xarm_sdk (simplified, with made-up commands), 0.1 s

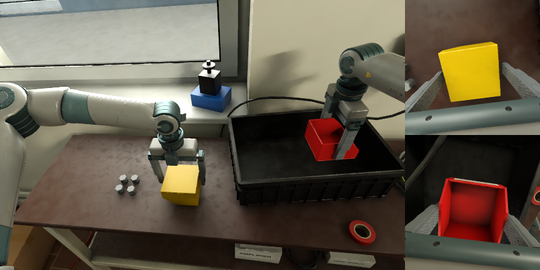R 659 -421 143, 0 0 -100, -99 -14 0, 110. L 551 34 61, 0 0 -100, 0 -100 0, 128. Camera 108 -147 684, 71 15 -68, 12 -99 -9
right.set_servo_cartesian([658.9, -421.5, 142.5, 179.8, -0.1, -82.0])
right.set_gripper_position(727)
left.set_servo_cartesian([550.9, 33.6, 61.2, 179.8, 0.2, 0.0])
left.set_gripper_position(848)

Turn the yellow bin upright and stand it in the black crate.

right.set_servo_cartesian([658.7, -422.7, 78.3, 180.0, 0.0, -82.1])
right.set_gripper_position(661)
left.set_servo_cartesian([551.1, 33.6, 33.3, 179.8, 0.1, -0.1])
